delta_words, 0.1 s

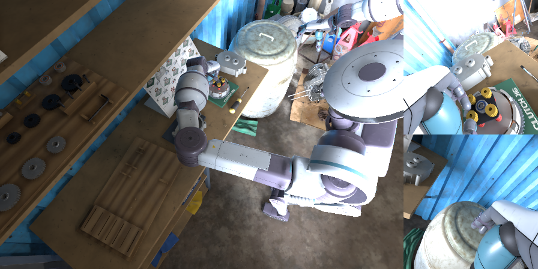R 560 1033 1072, 1 100 0, -68 0 73, 119, tips 21 -14 152, 30 130 154, 6 130 155. L 6 1083 861, 0 100 -1, -47 -1 -88, 8, tips 24 -38 133, 26 -78 135, 9 -55 93. Base. Camera 1185, -5 90 43, 100 5 0

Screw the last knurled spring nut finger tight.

R right 0t500500500 L near 1 tipaway 1 ccw 15 close 1t500499500i500500500m500500500 B500500500
